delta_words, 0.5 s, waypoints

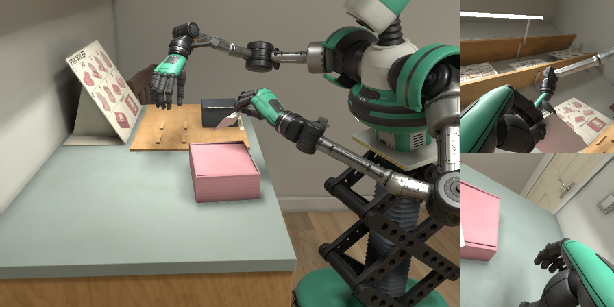R -159 343 1268, -4 99 -11, -34 -12 -93, 61, tips 15 9 125, 20 84 125, 4 85 125, -13 86 122, -28 87 109. L 40 333 1179, -68 37 63, 27 93 -26, 0, tips 16 -42 123, 21 -52 125, 4 -53 124, -12 -48 120, -28 -51 109. Base. Camera 1347, 0 36 93, 100 -1 0

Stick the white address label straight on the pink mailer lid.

R right 32 down 5 near 8 tipaway 2 ccw 5 tipright 1 close 1t500500500i500500500m501500500r500500500l501500500 L left 1 down 6 near 41 tipaway 1 ccw 27 tipleft 2t501488495i499510495m500505497r500501499l500499500 B500500500
